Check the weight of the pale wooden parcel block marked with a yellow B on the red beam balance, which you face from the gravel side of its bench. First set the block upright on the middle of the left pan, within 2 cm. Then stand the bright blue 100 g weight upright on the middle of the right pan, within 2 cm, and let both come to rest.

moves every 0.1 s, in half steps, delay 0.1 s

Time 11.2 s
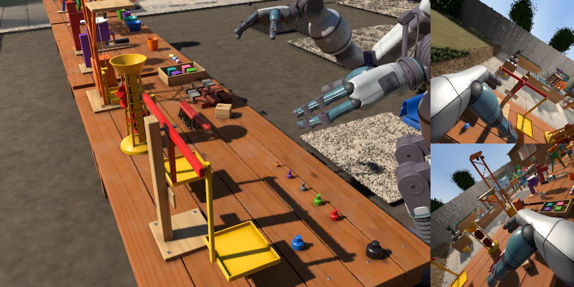C530 R531592600450542424417501556119t521486652i530630654m506630655e659649656 L548585431428550549555496584119t521513652i530370654m506370654e659657443

hold
Li499500500m500502500
Li497500500m500524498
Li494500500m500554482
Li493500499m502566454
Lm503548449
Lm502521463
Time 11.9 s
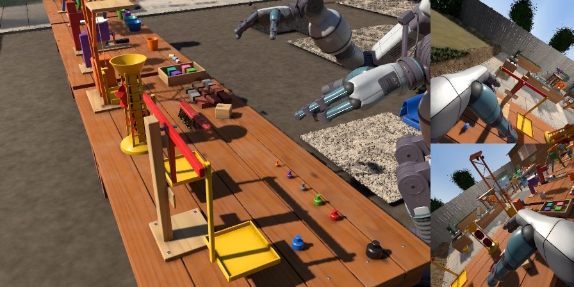C530 R531592600450542424417501556119t521486652i530630654m506630655e659649656 L548585431428550549555496584089t521514652i523373654m507435623e659657443

hold
Lm500502492
Li499501500m500500494
L487506506t500497501i499504500
L467516517500498500500t500493501i500507500
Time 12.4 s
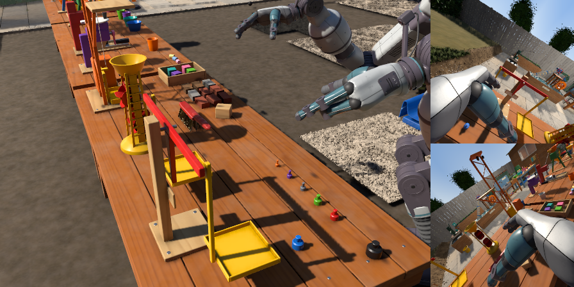C530 R531591600450542424417501556119t521486652i530630654m506630655e659649656 L548585431428550549555496584082t521514652i522377655m508446594e659657443

L448526531500496500500t500490501i500507499
L437532545498494499500t500489501i500507499
L435534559498494499500t500490500i500500499
L436532568500494500500t500495500i500501500
L442532576500494500500t500496500i500501500
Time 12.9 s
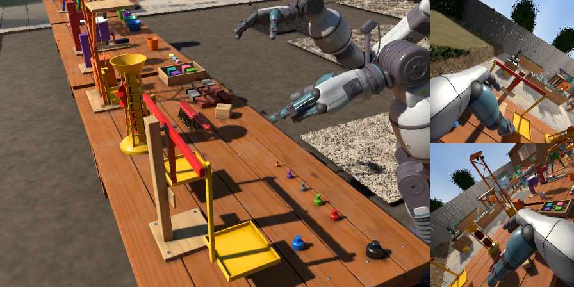C530 R531592600450542424417501556119t521486652i530630654m506630655e659649656 L533592442427551546552497586062t522499653i521386655m508445593e654659448

L447532579t500498500i500505500
L454530584498496499500t500490501i501512501m500500497
L459528588498494499500t500498500i500502500m501500500
R500500500 L466528592t500501500i500496500m500500501
L472526594500496500500e480514555
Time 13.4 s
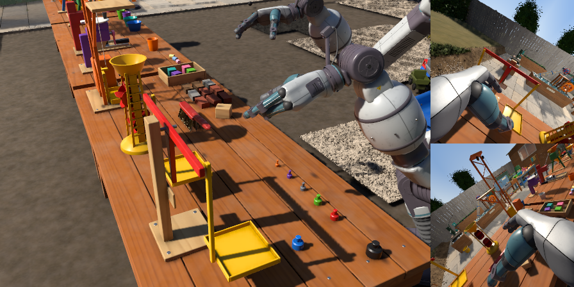C530 R531592600450542424417501556119t521486652i530630654m506630655e659649656 L520601463425551542547497588053t522493654i522393655m509445592e646663460

L477526596500494500500e484514556
L483526598500494500500
L491526598501496498500
L496524597501496498500
L501524599498496499500e500506532
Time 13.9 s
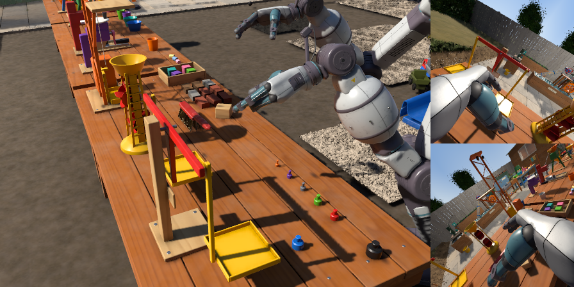C530 R530592600450542424417501556119t521486652i530630654m506630655e659649656 L515608489424552538543497590058t522496654i522388655m508445593e642667477

L508526599498496499500e504502508
L517528596501496498500e503500503
R500500500 L523528598501496498500e502502507
L528530595499496497500e503502511
L535534591499494497500e501500503
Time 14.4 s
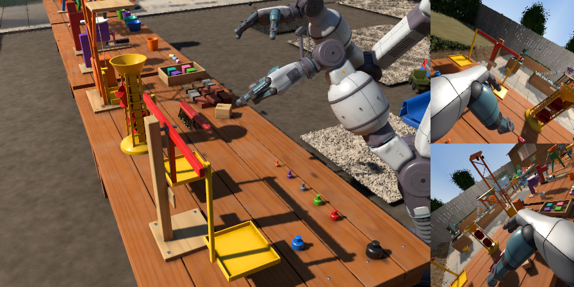C530 R531592600450542424417501556119t521486652i530630654m506630655e659649656 L519615514422553533538498592058t522496654i522388655m508445593e643669483

L540536591501494498500e510504516
L541540589501494498500e505504512
L538548590499494497500e501504515
L530556590499494497500e508506532
L518560592499494497500e516510556
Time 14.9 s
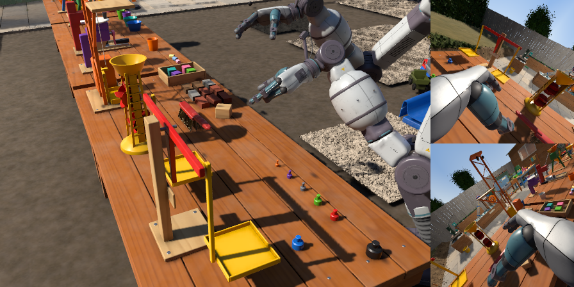C530 R530592600450542424417501556119t521486652i530630654m506630655e659649656 L529625538420554527532499595058t522496654i522388655m508445593e644669486

L510562594499494497500e515508564
L501564595499494497500e510504566
L493564592501494498500e504502566
L489558591501494498500e497500566
L487552591e492496569
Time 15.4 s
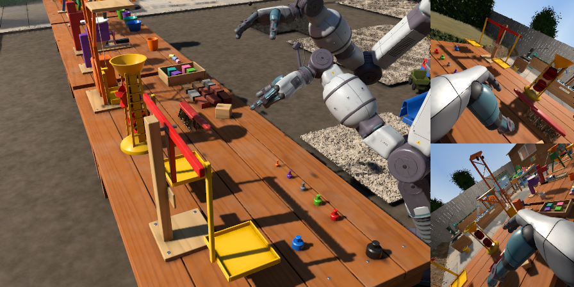C530 R531592600450542424417501556119t521486652i530630654m506630655e659649656 L530642562420555522525499597058t521496654i522388655m508445593e647671503

L486540590498496499500e487492572
L482532587499496497500e473488565
L477522583501496498500e443480547
L471516577501498498500e432476535
L464516564500498500500e426474522
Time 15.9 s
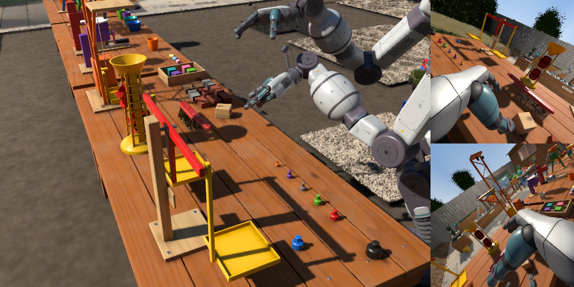C530 R531591600450542424417501556119t521486652i530630654m506630655e659649656 L525651585419556517521500598058t522496654i522388655m508445593e640668519

L462518553e441478521
L462520534e462484519
L466518520e478488516
L474512508501502498500
hold
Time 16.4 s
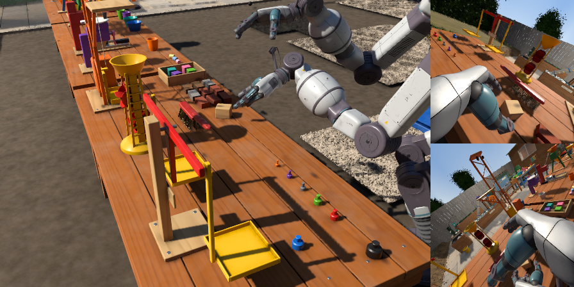C530 R530591600450542424417501556119t521486652i530630654m506630655e659649656 L515656595419556517520500598058t522496654i522388655m508445593e627663525

hold
hold
L500500500
L496502501i500501500
L479508500500498500500t500497500i500504500
L465516499
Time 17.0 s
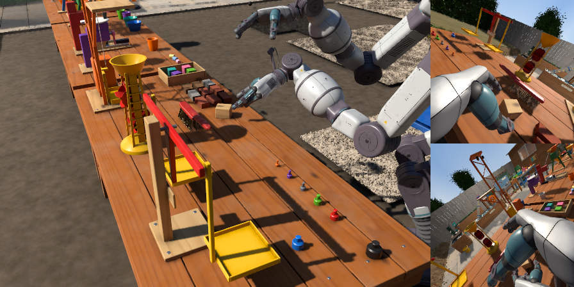C530 R530592600450542424417501556119t521486652i530630654m506630655e659649656 L514656596419556517521500598058t522496654i522388655m508445593e626663526

L457522503i500504500
L459526503t500497500i500504500
L467524506i500504500
L473522506t500497500i500504500
L479516506t500497500i500504500e484494503
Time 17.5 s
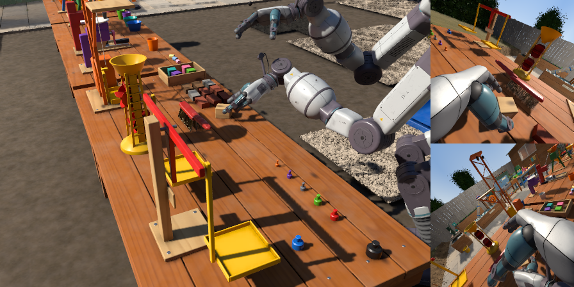C530 R530592600450542424417501556119t521486652i530630654m506630655e659649656 L504662596419556516520500598051t522492654i522394655m508445593e622660528

L484512503t500497500i500504500
L492506499t500497500i500504500
L498502499t500497500i500504500
Lt500496500i500505500
Li500505500
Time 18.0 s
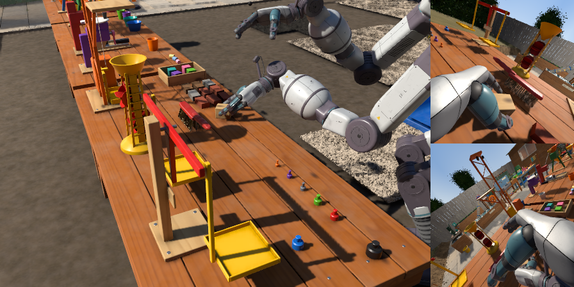C530 R530591600450542424417501556119t521486652i530630654m506630655e659649656 L501665597419556516520500598044t522488654i522400655m508445593e620659529

Lt500496500i500505500
Lt500496500i500505500
Lt500496500i500505500
Lt499496500i500506500
Lt499496500i500506500
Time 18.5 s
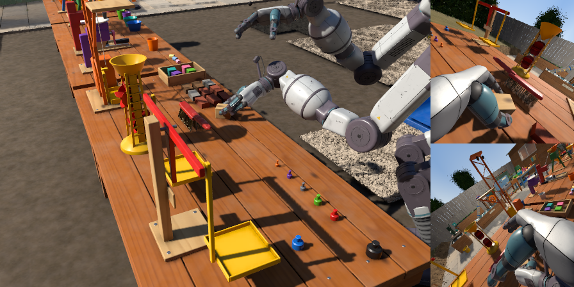C530 R530591600450542424417501556119t521486652i530630654m506630655e659649656 L501665597419556517520500598035t522482654i522408655m508445593e620659529

Lt500495500i500501500
Lt500495500
Lt501496499i501506499m500500499
Lt501492499i502513498m500500496
Lt501488498i502518497
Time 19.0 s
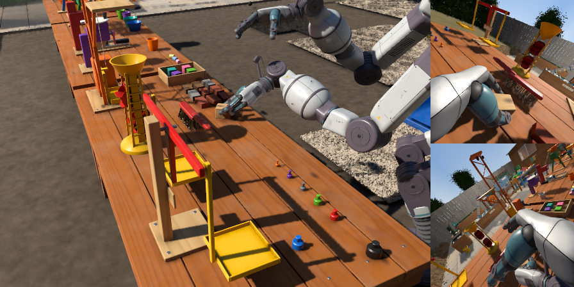C530 R530592600450542424417501556119t521486652i530630654m506630655e659649656 L501665597419556517520500598029t521477654i522410655m508445593e620659529

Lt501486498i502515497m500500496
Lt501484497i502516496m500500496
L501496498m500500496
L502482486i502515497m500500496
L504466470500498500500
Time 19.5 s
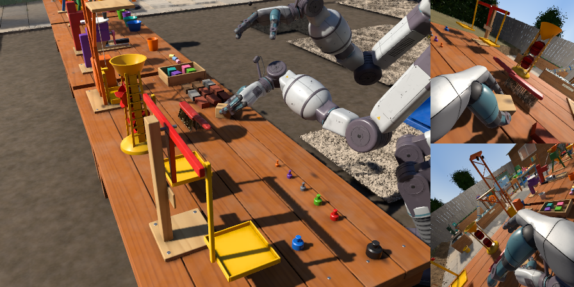C530 R530592600450542424417501556119t521486652i530630654m506630655e659649656 L501665597419556517520500598028t521478653i523414655m508445586e620659529

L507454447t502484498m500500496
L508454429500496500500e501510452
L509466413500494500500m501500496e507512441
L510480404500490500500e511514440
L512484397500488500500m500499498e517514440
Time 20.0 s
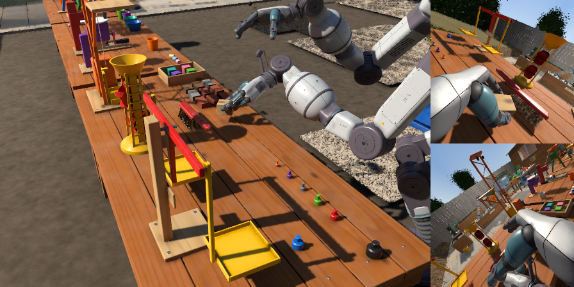C530 R531591600450542424417501556119t521486652i530630654m506630655e659649656 L503654582419556515517500598028t521478653i523413655m509445581e621662519

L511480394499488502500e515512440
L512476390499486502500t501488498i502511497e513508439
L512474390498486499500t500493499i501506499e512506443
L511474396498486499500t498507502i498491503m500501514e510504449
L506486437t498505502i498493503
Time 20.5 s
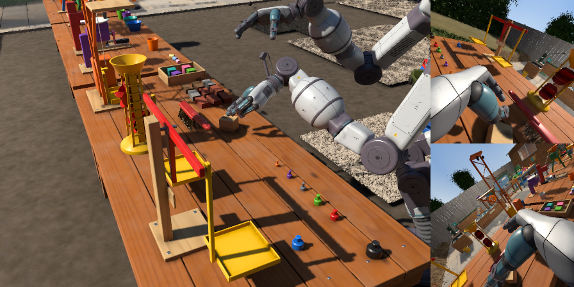C530 R530591600450542424417501556119t521486652i530630654m506630655e659649656 L506649553418556506507500600003t523461651i525430651m509444579e625665503

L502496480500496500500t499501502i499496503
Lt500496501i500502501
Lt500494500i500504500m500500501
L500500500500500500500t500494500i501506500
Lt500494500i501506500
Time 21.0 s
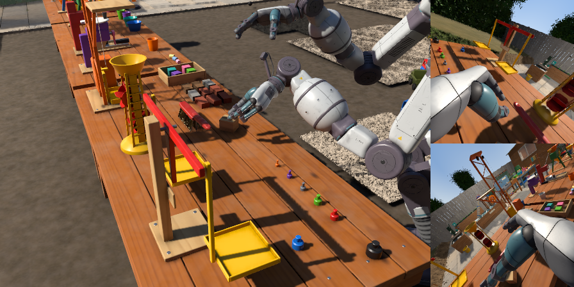C530 R530592600450542424417501556119t521486652i530630654m506630655e659649656 L507647545417556503503500600006t522462653i524425655m509445593e626665499

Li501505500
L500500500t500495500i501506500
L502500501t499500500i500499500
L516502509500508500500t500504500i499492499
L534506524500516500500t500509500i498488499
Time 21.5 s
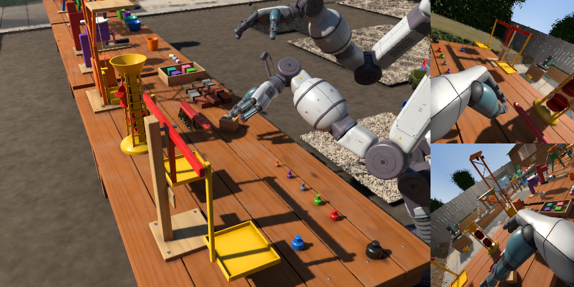C530 R530592600450542424417501556119t521486652i530630654m506630655e659649656 L507647545417556503503500600000t522455653i525432656m509445593e626665499

L546508534500524500500t500511500i498483500
L550510539500530500500t500511500i498487500e536510461
L549518543500532500500t500511500i499490499e532506454
L542522545500532500500t500511500i499491499e527504454
L523528547500530500500t500512500i499489500
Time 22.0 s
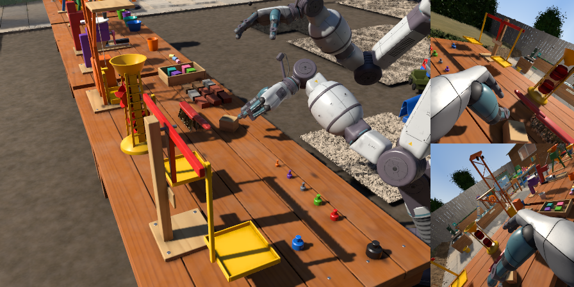C530 R531592600450542424417501556119t521486652i530630654m506630655e659649656 L517649553420557518522500598017t521468653i523415656m509445593e634667491

L504534546500528500500t500512500i499489500
L487532534501520498500t500512500i499489500
L478526522501512498500t500511500i500489500
L482514511t500511500i500489500
Lt500509500i500491500
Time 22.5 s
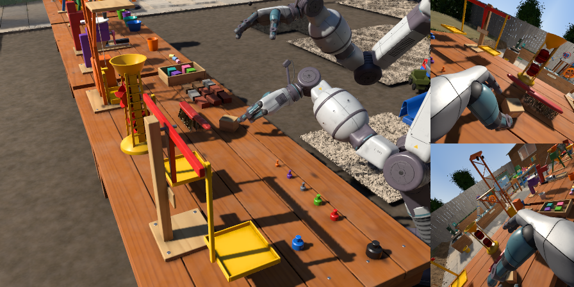C530 R530591600450542424417501556119t521486652i530630654m506630655e659649656 L519657565426557536544500590045t521487654i521397655m509445593e636667486

hold
hold
L480502502t500499500e485494501
L463504505t500496500i500503500e473492506
L456510507e473492512
